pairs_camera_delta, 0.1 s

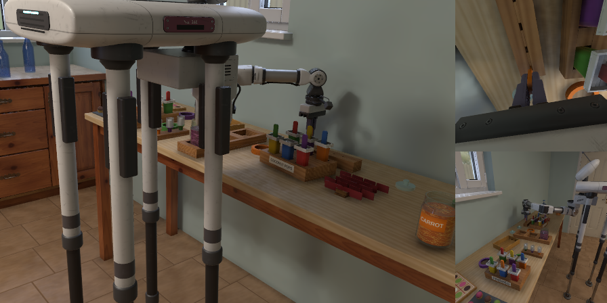R 327 -72 1730, -5 95 32, -74 18 -65, 6. Base. Camera 1407, 4 -95 -31

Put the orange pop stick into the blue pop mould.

position x=+1 y=-22 z=-7 rotation rx=+0.0 ry=+0.0 rz=-0.1 grip=-6 | base forward=+0 left=+0 turn_left=+0.0
